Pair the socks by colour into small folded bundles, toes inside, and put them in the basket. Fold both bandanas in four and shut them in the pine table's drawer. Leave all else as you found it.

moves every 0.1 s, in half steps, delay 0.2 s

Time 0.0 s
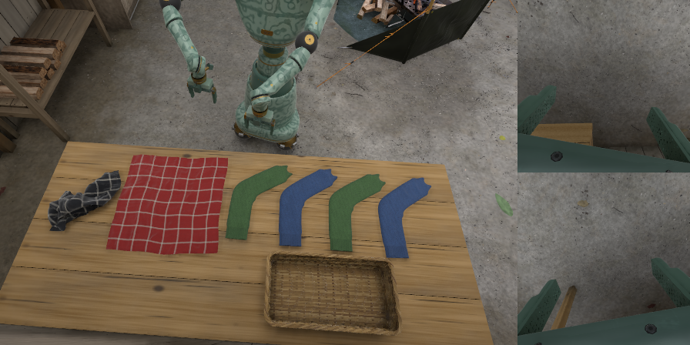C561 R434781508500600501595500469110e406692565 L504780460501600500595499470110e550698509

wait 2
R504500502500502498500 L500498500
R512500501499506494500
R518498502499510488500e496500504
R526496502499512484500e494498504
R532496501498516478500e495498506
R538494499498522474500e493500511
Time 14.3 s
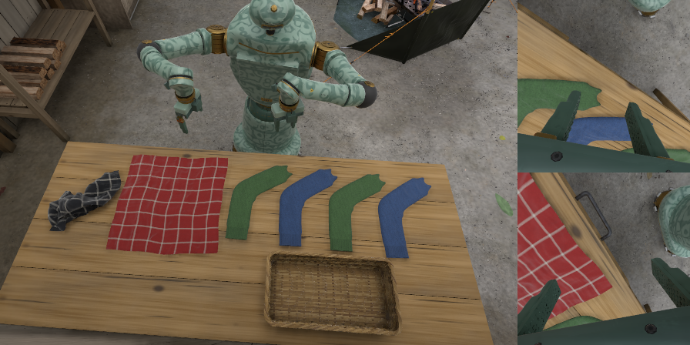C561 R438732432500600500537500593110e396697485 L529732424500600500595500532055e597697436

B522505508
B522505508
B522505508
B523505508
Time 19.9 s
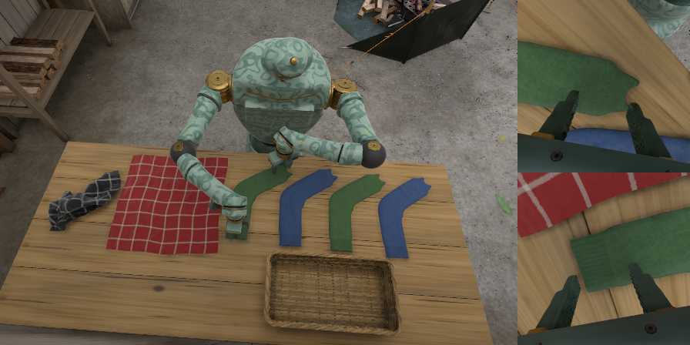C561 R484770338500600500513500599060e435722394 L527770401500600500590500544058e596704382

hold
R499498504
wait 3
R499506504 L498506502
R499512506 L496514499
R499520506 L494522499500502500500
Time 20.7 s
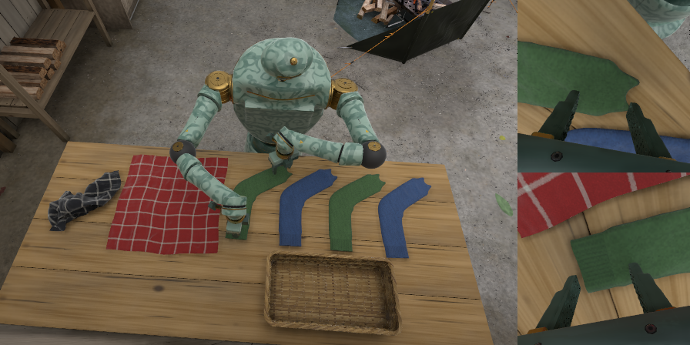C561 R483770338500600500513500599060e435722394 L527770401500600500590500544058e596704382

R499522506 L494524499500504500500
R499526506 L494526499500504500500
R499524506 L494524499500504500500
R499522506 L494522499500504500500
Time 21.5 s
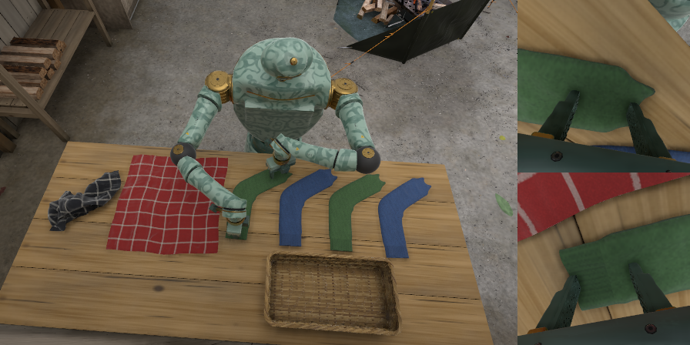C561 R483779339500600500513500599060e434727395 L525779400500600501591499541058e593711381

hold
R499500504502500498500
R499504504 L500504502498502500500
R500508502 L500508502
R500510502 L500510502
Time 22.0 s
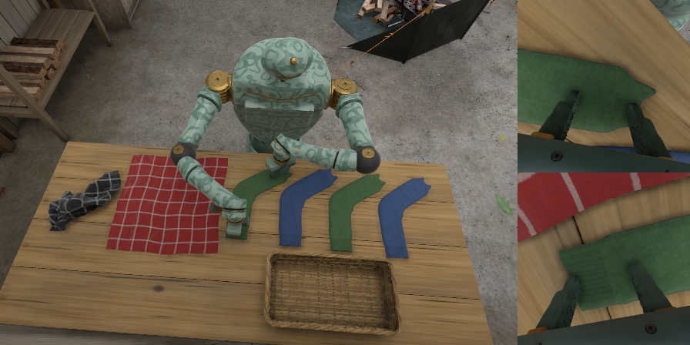C561 R483779339500600501513499599060e434728395 L525779400500600500591500541058e593711381

R499512504 L500510502
hold
hold
R500510502502500500493 L500508502500502500495
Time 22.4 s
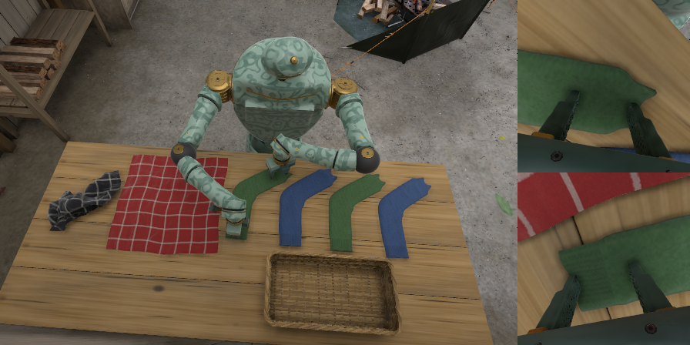C561 R483779339500600500513500599060e434728395 L525780400500600499592500540058e593712381

R500508502502500500490 L500506502500502500490
R499506504502500500492 L500506502500500500490
L500506502500500500497
hold
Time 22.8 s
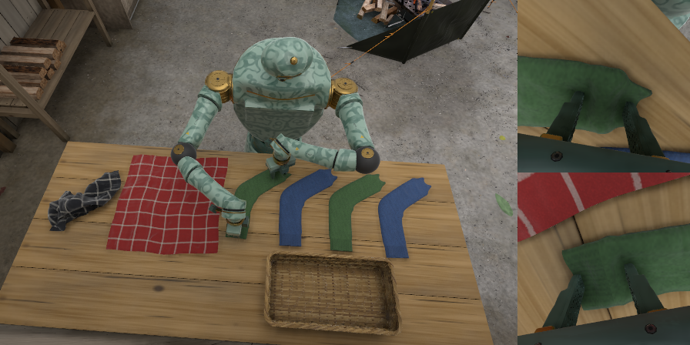C561 R483779339500600500513499599045e434728395 L525780400500600499592500539047e593711381

R499508504500500500493 L500506502500500500492
hold
R499506504502500500497
hold
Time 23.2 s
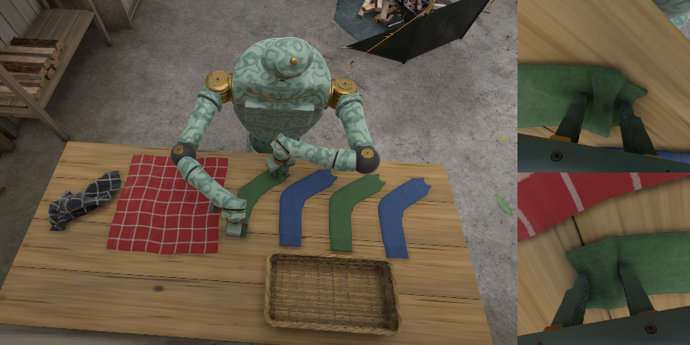C561 R483779339501600500513500599038e434728395 L525780400500600499592500539038e593711381

hold
hold
R500508502500500500495 L502506502500500500492
hold
R499506504500500500497
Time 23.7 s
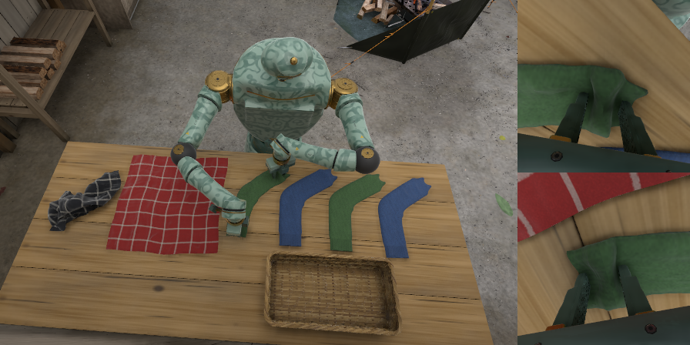C561 R483779339500600501513499599031e434728395 L525780400500600499592500539038e593711381

hold
R499508504502500500494 L500506502502500500492
hold
hold
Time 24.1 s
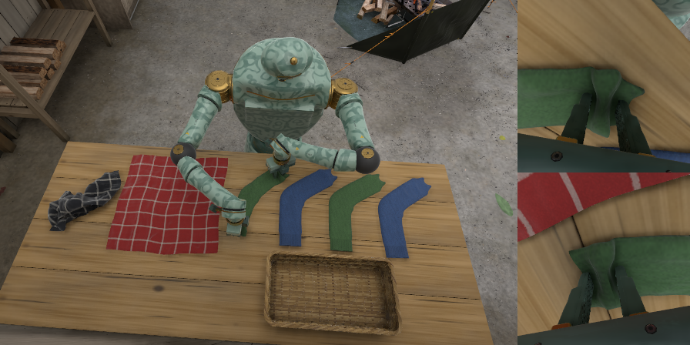C561 R483779339501600500513500599028e434728395 L525780400500600499592500539030e593711381

hold
R500508502500500500492 L502506502500500500493
hold
L500506502500500500497
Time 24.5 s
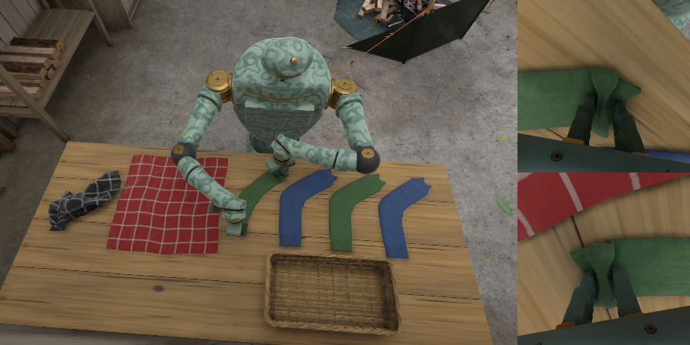C561 R483779339501600501513499599015e434728395 L525780400500600499592501539016e594712381

Le504520499
R498508502500500500494 L500506502500500498495
L502506502
R498508502500500502497
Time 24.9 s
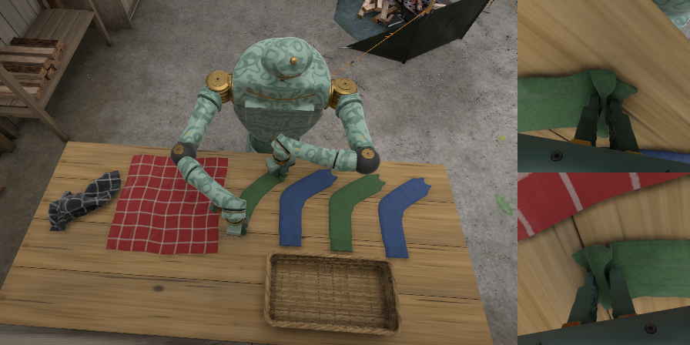C561 R483779340501600500513499599009e434728395 L525780400499600499592501539008e594712381

hold
L502508502502500500495
hold
hold
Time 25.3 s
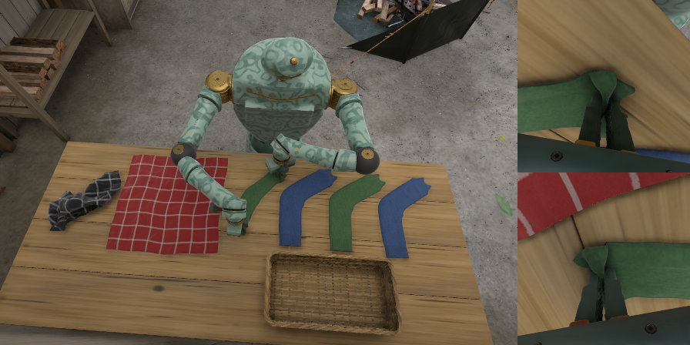C561 R483779340500600500513500599005e434728395 L525780400500600499592501539003e593712381

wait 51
R498500502 L502500502
R498490502 L502490502
R498478502500500500500 L502478502
R500468502 L501470504
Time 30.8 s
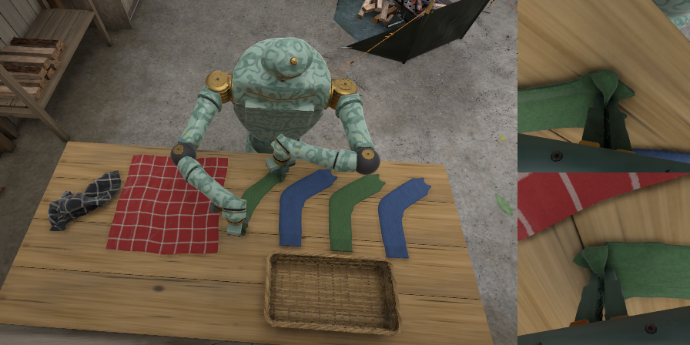C561 R483779340500600501513499599005e434728395 L525779400499600500592501539003e594713381

R500462502 L501464504
R498460502 L499464504
R498472502 L499476504
L499490504
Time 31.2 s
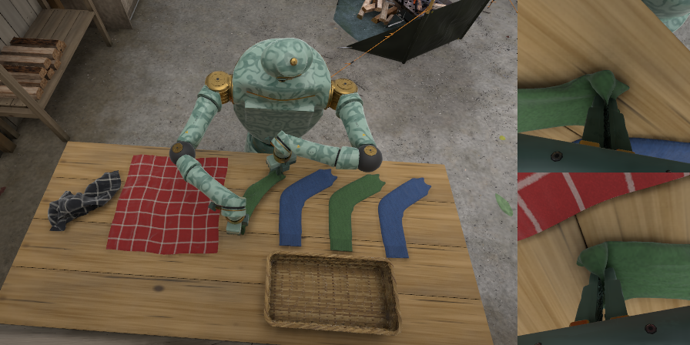C561 R483772340500600501513499599005e434723394 L525773400500600500592501539003e594706382

hold
hold
R505484505 L506486501
R513468506 L510470500
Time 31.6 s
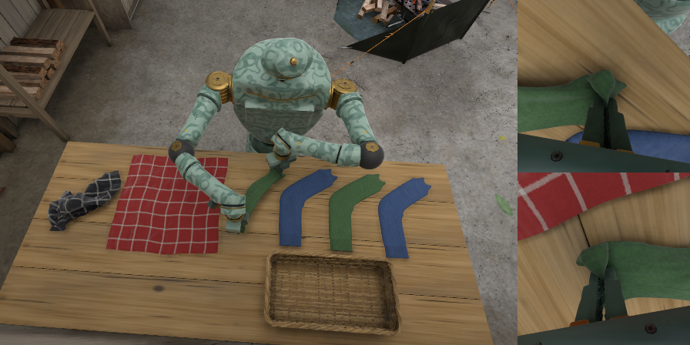C561 R483770340500600501513499599005e434722394 L525770400500600500592500539003e594704382

R521454510 L514456498e521480508
R524446512 L516448499
R524442512 L519442497e526454516
R526438513 L519440495500498498500e523446520
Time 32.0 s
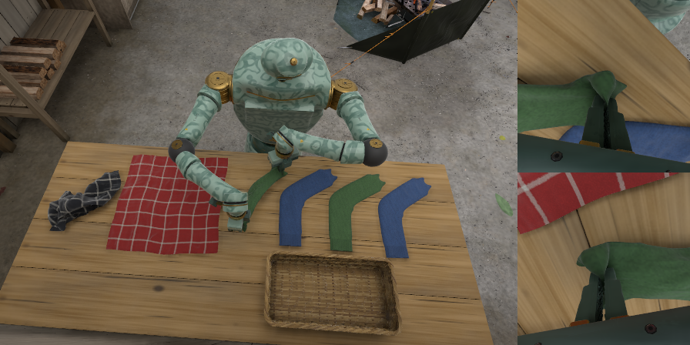C561 R486763341500600501513499599005e436716393 L527763399499600500592501539003e598698384

R526438513498500502500 L519440495
R526444513 L517444497
R522452512 L515452496
R516462511 L511462498
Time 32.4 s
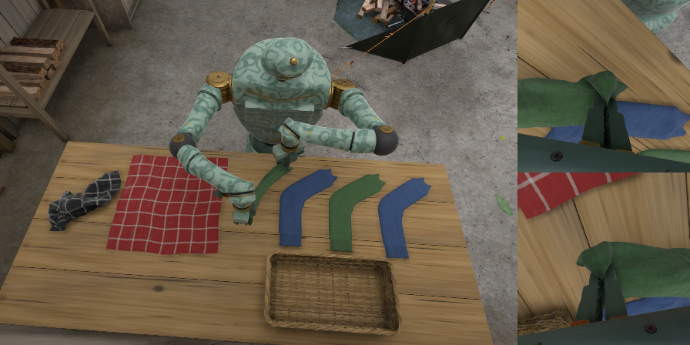C561 R491750343500600500513500599005e439707392 L531751397500600500592500540003e603687389

R509478508 L506480499
hold
L500500502
hold
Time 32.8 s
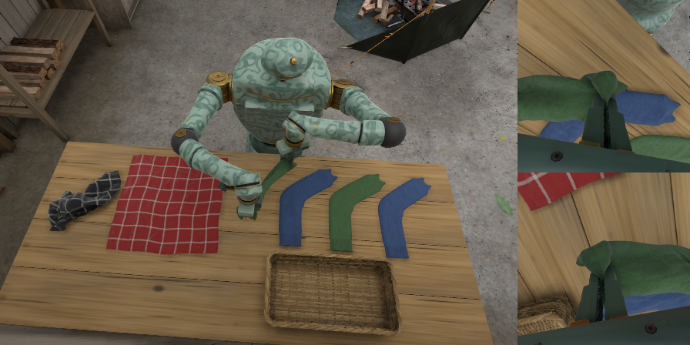C561 R494744344499600500513500599005e441703392 L533744397500600500592500540003e605684391

hold
hold
hold
R499502504 L499502504
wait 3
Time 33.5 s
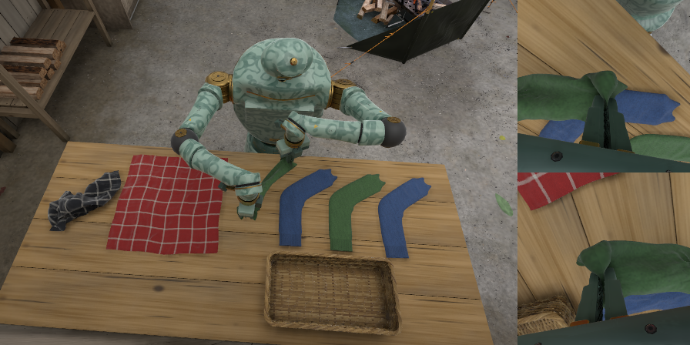C561 R494744344500600500513500599005e441703392 L533744397500600500592500540003e605684391

B500501500
B500507500
B500516500
B500527500
B500538500
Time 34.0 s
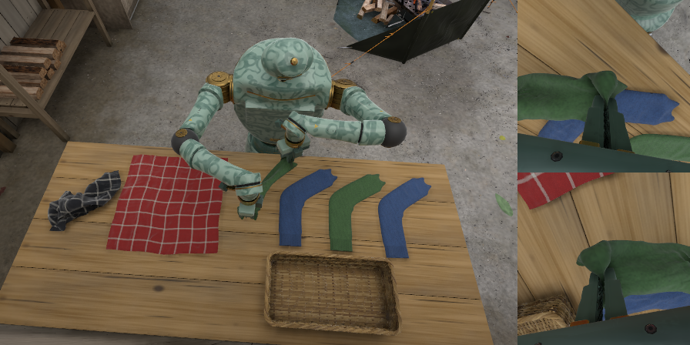C561 R497744344500600500513500599005e444703392 L535744397501600500592499540003e607684390

B500547500
B500554500
B500560500
B500564500
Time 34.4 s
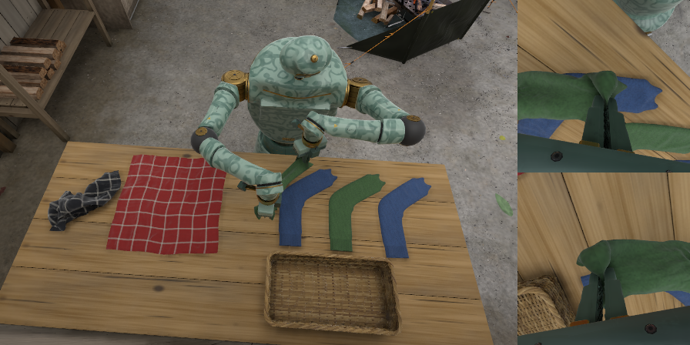C561 R513744343500600500513500599005e457704391 L551744396501600500592500540003e620685389

B499567500
B499569500
B500569500
B500566500
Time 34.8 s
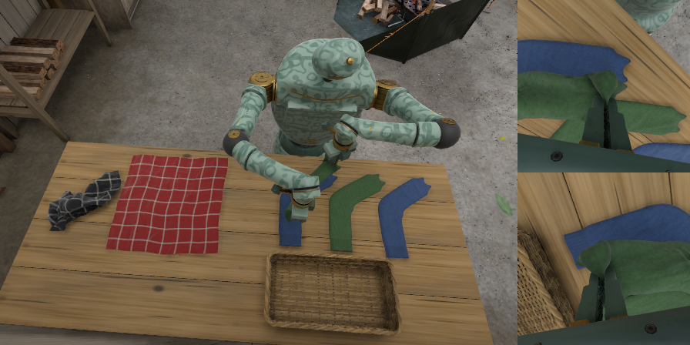C561 R544744341500600500513500599005e491705389 L582744394500600500592500540003e654685387

B500561500
B500555500
B500548500
B499541500
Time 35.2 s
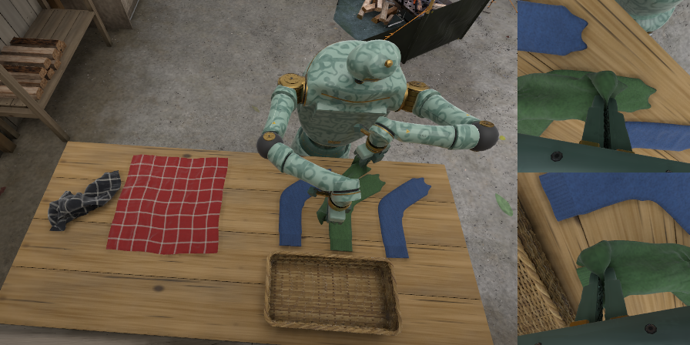C561 R567744340499600500513500599005e512704388 L606744393500600500592500540003e674685386

B499531500
B501521499
B501508502
hold
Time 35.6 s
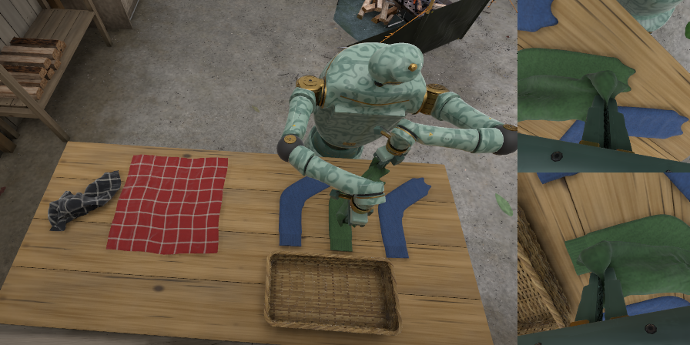C561 R582745339499600500514500599005e529704388 L621745391500600500592500539003e692685385

hold
hold
hold
hold
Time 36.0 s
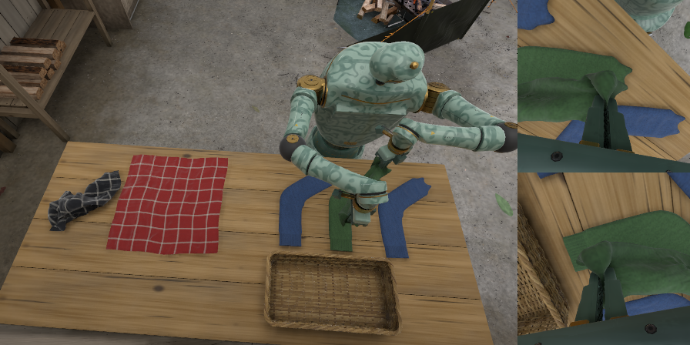C561 R583745339500600500513500599005e531704387 L621745391501600500591499540003e693685385

hold
hold
hold
hold
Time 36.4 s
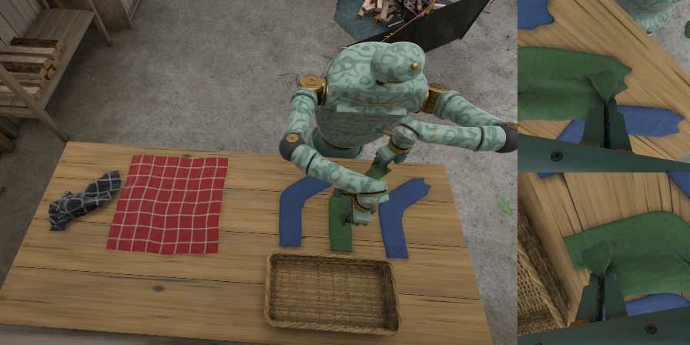C561 R584744339500600500513500599005e531704387 L622744392500600500592500540003e694684385

hold
R498502502 L498502502
R489516506500498500500 L483518503500498500500
R480534509 L466534507
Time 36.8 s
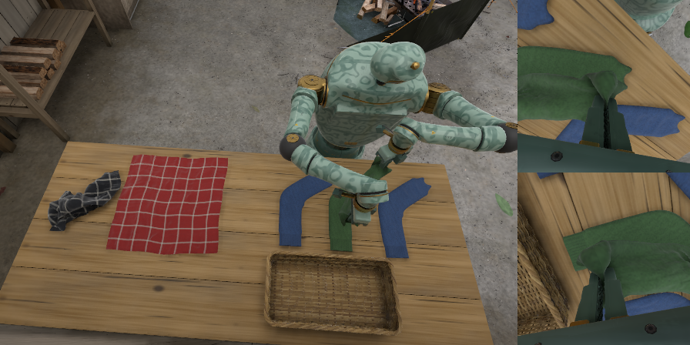C561 R584744339500600500513500599005e531704387 L622744392500600500592500540003e694685385

R476544508500496500500 L461542506500496500500
R481542507500496500500 L463542504
R487540506500496500500 L471540503500496502500
R489538504500496500500 L477538502
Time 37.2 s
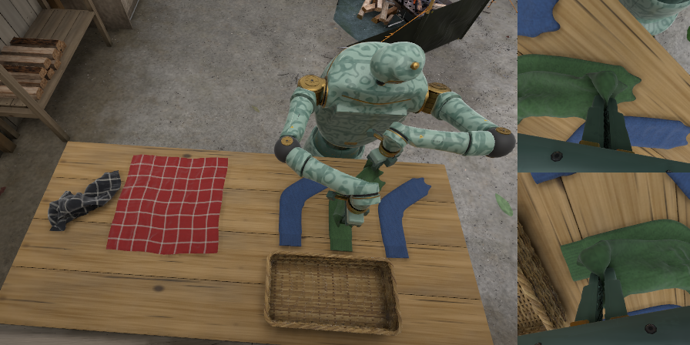C561 R580752340500600500511500599005e526710388 L615753392501600500591499542003e686688381

R491538503500496500500 L484536501500496502500
R495536503500496500500 L490536498e490536488
R502534500 L498534498
R507534497 L505534495
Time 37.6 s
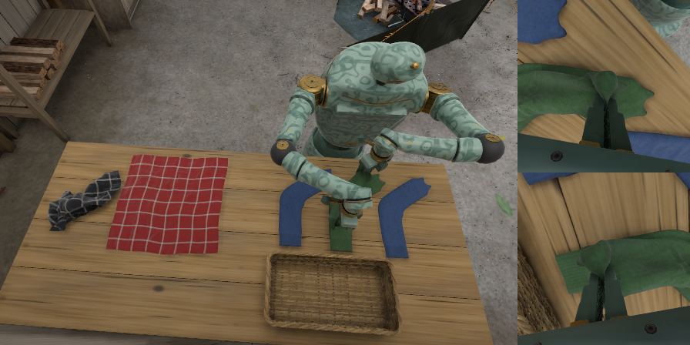C561 R578760340500600500508500600005e524714388 L611760392500600500590500544003e682692380

R511532494 L511532494
R513530494 L513532494
R515530494 L515530492498498500500
R513528494 L515528492
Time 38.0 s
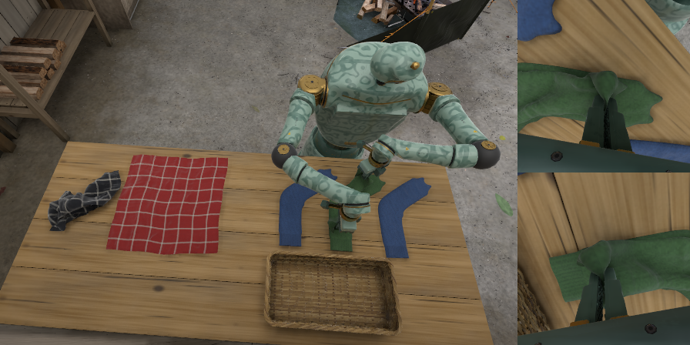C561 R579767339500600500508500600005e525719388 L613767391500600500590500544003e682698378

R511524494 L513526494
R509524495 L509524495
R509522497 L509524495
R507520497 L509522495
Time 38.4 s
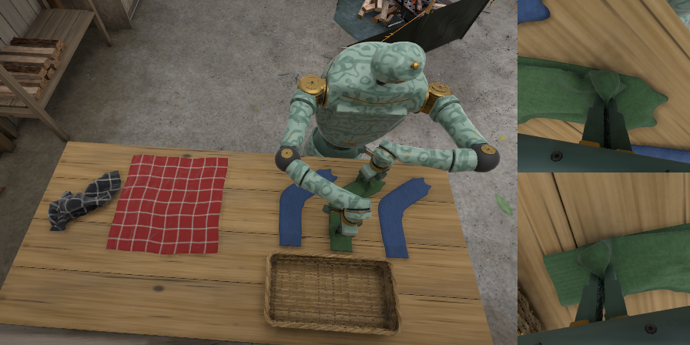C561 R582773338500600500508500600005e529723387 L615773389500600500589500545003e685702377

R507518497 L507522497
R507516497 L505518497
R504510501 L504510499
L502504500
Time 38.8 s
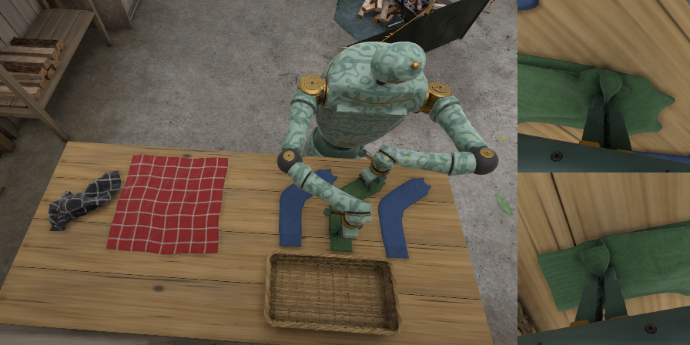C561 R584778336500600500508500600005e531727387 L617778388500600500589500545003e687707377

hold
hold
hold
R500502502500500500504 L502502500500500500510
R500504500500500500513 L502504500500500500512
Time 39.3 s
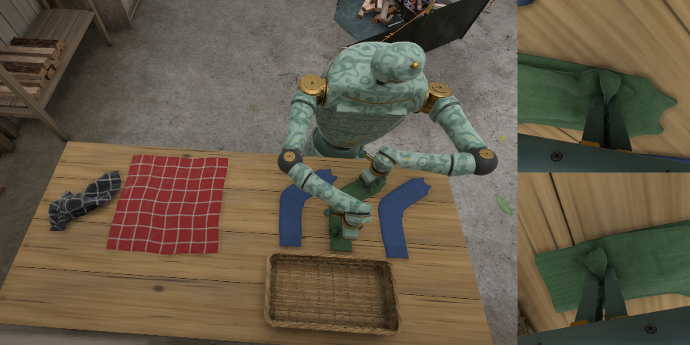C561 R584778336500600500508500600005e531727387 L617779388500600500589500545003e687707377

L502504502
R500502498500500500509 L502502502500500500510
R499502494 L505502505
R497502491500500500509 L509502506500500500509
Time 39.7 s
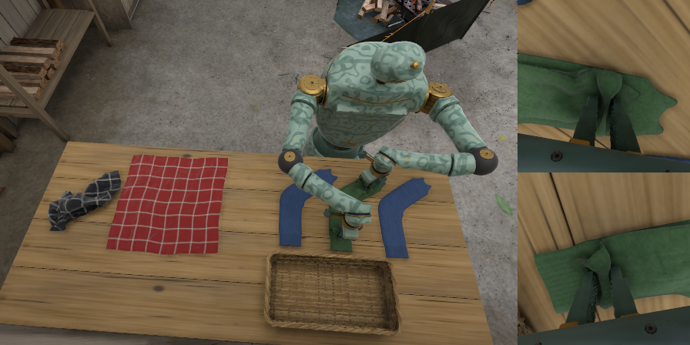C561 R584779336500600500508500600027e532727387 L617779388500600500589500545025e687708377

R498502489 L511504506
R498502488500500500510 L513502506500500498510e514510500
R498502486 L515502509
R498500486498500500509 L515504509502500498509
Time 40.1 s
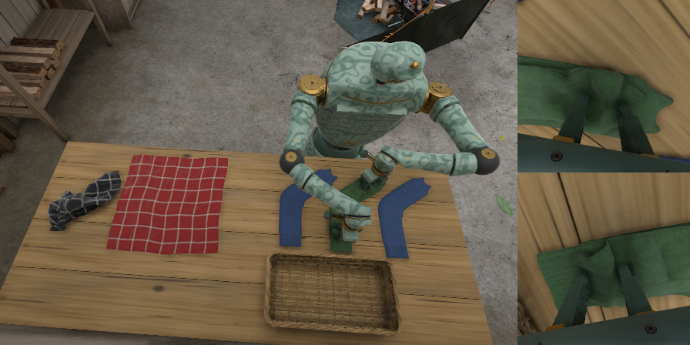C561 R584779334500600500508500600046e533727386 L619779389500600499589501545044e689708377

R498500486 L515502509
R498502488500500500509 L514502511500500500509
R498502489 L512502510
R499500492 L511502508500500500503
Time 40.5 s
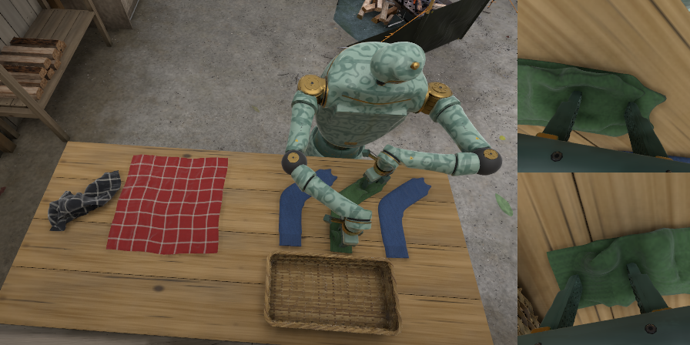C561 R583779331500600500508500600064e535727386 L622779390500600500589500545062e691708378

R499494492 L509496506
R499488494498500502504 L509488506
R499476496 L507476505
R498466500 L507466507500500498505
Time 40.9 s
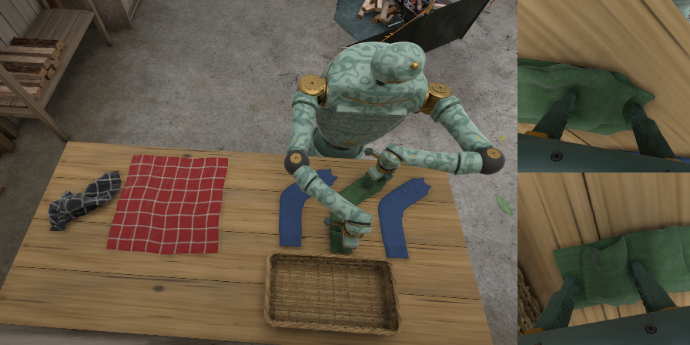C561 R583778329500600501508499600068e537727385 L624778391499600500589501545065e694708378

R500458500 L505458505
R500460500 L505458505
R502474500 L504472503
R500490502500500500503
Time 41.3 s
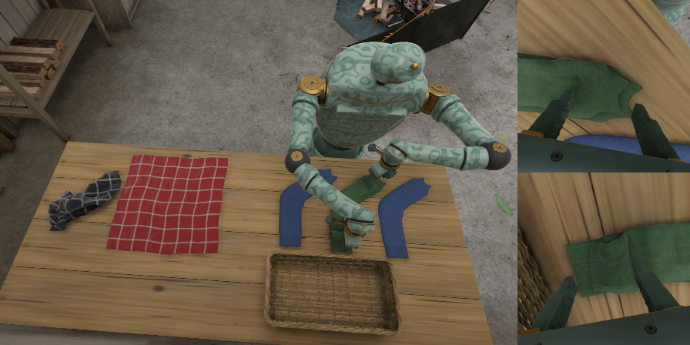C561 R583771328500600500507500600068e537723385 L625771392500600500589500545070e695702380

hold
hold
L500500502
hold
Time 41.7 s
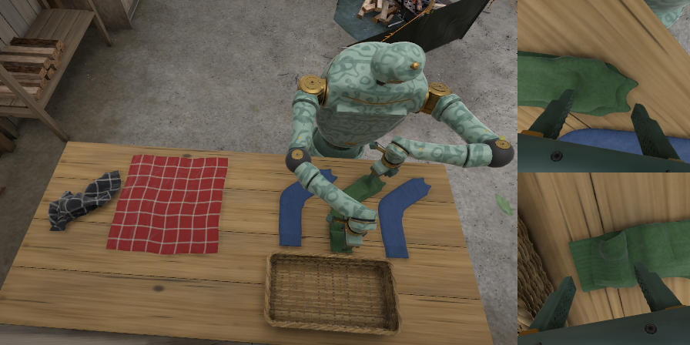C561 R583769328500600500508500600071e538721385 L626769392500600500589500545070e696700380

hold
R495494503500510500500 L502500502500516500504
R491490503500520500505 L502502502500530500507
R487486504500524500500 L504502503500536500500
R485486504500522500504 L503502505500538500504
R483488505498522500500 L503502505500538500500e507526497
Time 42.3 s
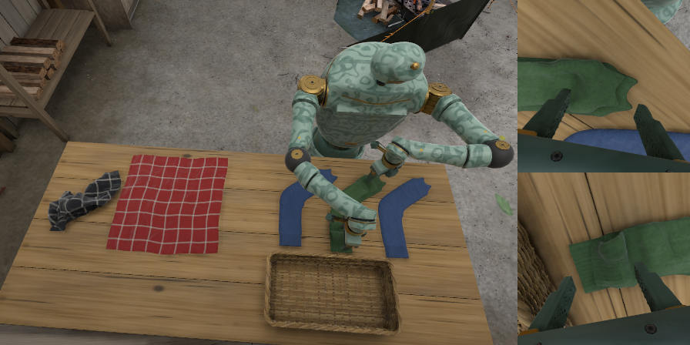C561 R582768328499600500517500599076e536720385 L626769392500600500595500532077e696702380

R481490505498524500500 L502502502500538500503
R477488504500524500500 L502504502500538500500
R477486506500522500505 L502504502500536500504
R475488506500522500500 L504504503500536500500
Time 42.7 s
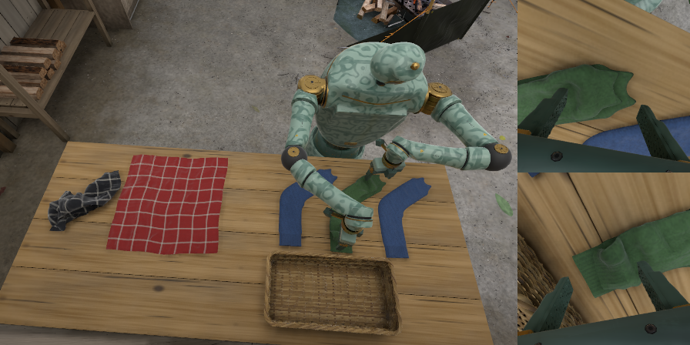C561 R579766328500600499531501595079e533719385 L626770392500600500600500508084e697705380

R475490506500524500503 L504502503500538500503
R472490508500524500500 L502504502500538500500
R472490508500522500503 L502504502498536500504
R470490507500522498500 L500504502498536500500
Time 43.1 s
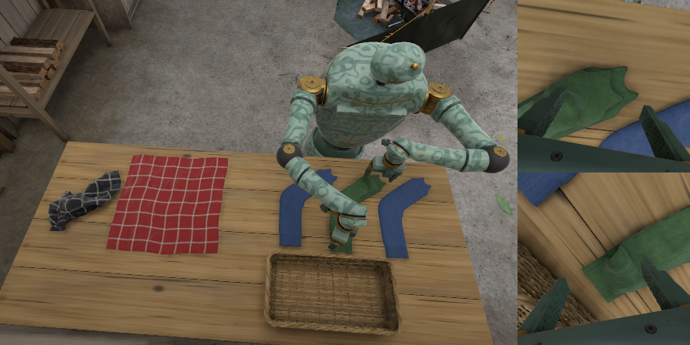C561 R573763329499600500548501587087e528716387 L627771392500600500597500477091e698709380

R470490507500524498503 L499504504500536500500e500524500
R464490506500528500500 L500504502500536498500
R462490508500530500503 L500504502500534500504
R456490509500532500500 L500504502500534500500
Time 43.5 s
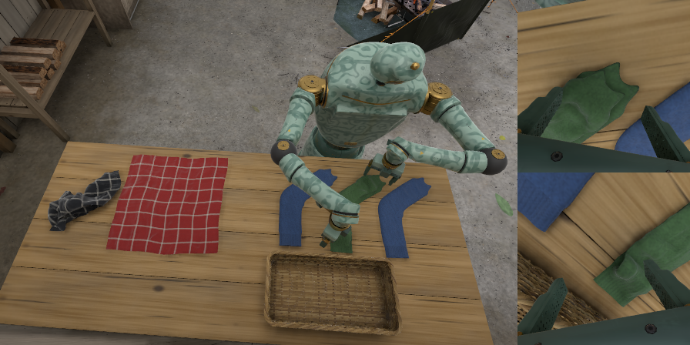C561 R567762330500600500561500579093e524714389 L627771392500600500589500455095e698712379

R452490510500534500503 L502504502500532500500
R447490511500534500500 L500504502498534500500
R445490511500534500500 L500504502498534500503
R446490509500532500500 L500506502500532500500e500526500
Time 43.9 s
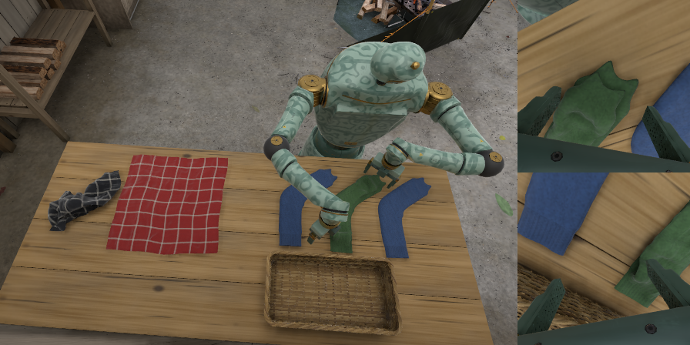C561 R557760332500600500580500561099e515712393 L627772392500600500574500432099e698715379

R448492509502532500505 L500506500500532500500
R454494510502534500500 L500508500500532500500
R460494509500532500500 L500508502500532500500
R466498510500526500500 L501510504500520500500
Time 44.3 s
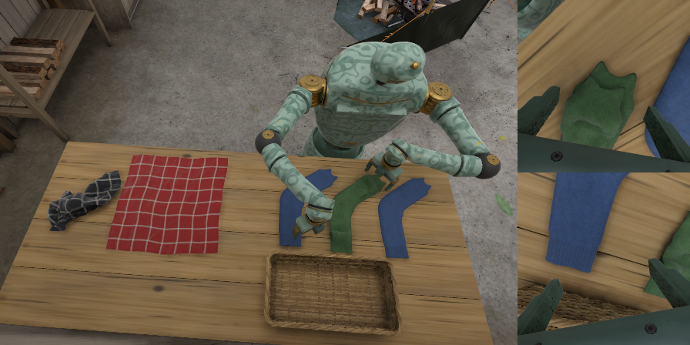C561 R547758333500600500590500543104e510710396 L627774392500600500557500418102e698719379

R470500509500520500500 L502512502500508500503
R474498508500516500500 L500516500
R476498508500516502500 L500518502
R479500507500514502500 L500520502
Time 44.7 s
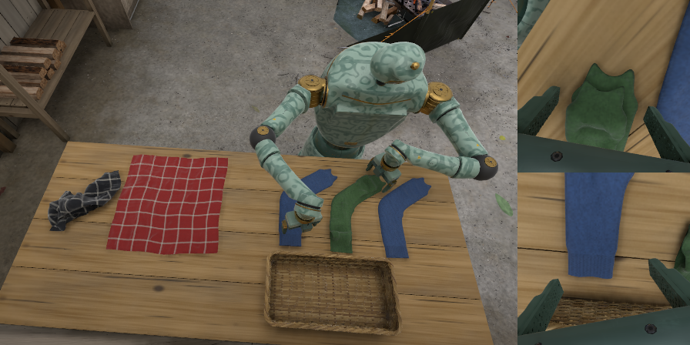C561 R539758335500600500597500524104e506709399 L627776392500600500544500410105e698722380

R483500507500514500500 L502520502
R489498504500510500500 L500514502
hold
hold
